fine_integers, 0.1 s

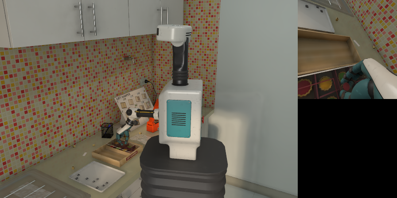R 417 -524 53, -5 2 -100, 92 39 -4, 10, tips 15 33 124, 24 58 126, 6 57 124, -10 43 56, -22 42 51. Base. Camera -94 1020 860, 20 -94 -29, -98 -20 -2
41717,-52368,5326,-17124,-25757,204,1002,1515,3267,12417,2403,5805,12584,562,5734,12445,-1000,4286,5594,-2192,4199,5088,0,0,0

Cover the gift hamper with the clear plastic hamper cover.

41339,-52165,5137,-17097,-25719,321,0,1616,4241,12178,2279,5157,12368,554,5389,12287,-1014,4315,5577,-2136,4127,5105,5,7,0
